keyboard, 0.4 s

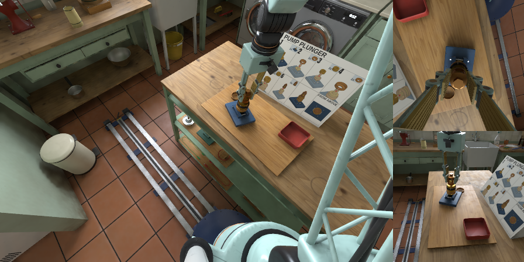R 230 600 535, 0 100 0, -96 0 -28, 40. Camera 1578, 0 87 50, 100 0 0

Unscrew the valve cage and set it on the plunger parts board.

> q35 x12
